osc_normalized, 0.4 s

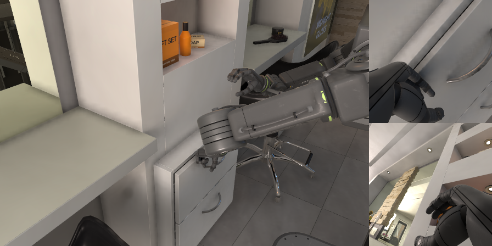R 433 -74 909, 36 90 -24, 28 15 95, 37, tips 13 14 104, 17 64 105, 3 64 105, -10 64 102, -24 66 91. L 484 7 616, 0 0 -100, -96 28 0, 12, tips 13 -22 105, 12 -56 105, 5 -37 62, -8 -34 56, -18 -33 50. Camera 112 830 1337, 42 -75 -51, -87 -50 0

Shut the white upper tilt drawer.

[0.000, 0.000, 0.000, 0.000, 0.000, 0.000, 0.08, 0.000, 0.000, 0.000, 0.000, 0.000, 0.000, 0.000, 0.000, 0.000, 0.000, 0.000, 0.000, 0.000, 0.000, 0.000, 0.005, -0.003, 0.002, 0.000, 0.000, 0.000, 0.69, 0.000, 0.000, 0.000, 0.002, -0.007, -0.001, 0.000, 0.000, 0.000, 0.000, 0.000, 0.000, 0.000, 0.000, 0.000]
